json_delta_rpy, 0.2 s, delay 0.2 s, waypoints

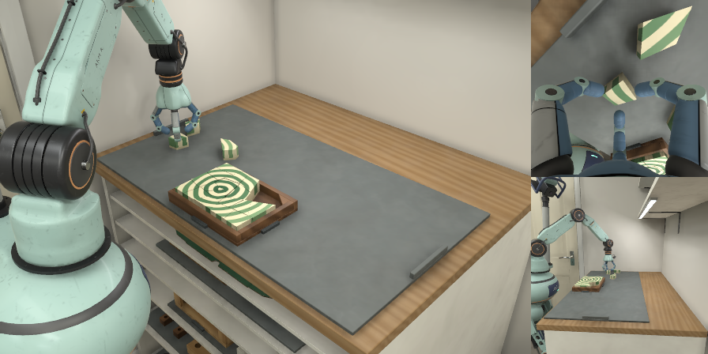R 446 326 922, -1 -1 -100, 44 -90 0, 47, tips 0 -32 133, 27 16 133, -28 16 133. Base. Camera -273 -810 1592, 57 63 -52, 73 -68 -3

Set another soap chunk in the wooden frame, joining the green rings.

{"arm": {"position": {"x": -0.5, "y": -0.7, "z": -6.2}, "rotation": {"roll": 0.2, "pitch": -0.1, "yaw": 0.2}, "thumb": {"thumb_x": 0.0, "thumb_y": 0.9, "thumb_z": 0.1}, "index": {"index_x": 0.6, "index_y": -0.1, "index_z": 0.3}, "middle": {"middle_x": 0.2, "middle_y": -0.2, "middle_z": -0.1}}, "base": {"forward": 0.0, "left": 0.5, "turn_left": 0.0}}
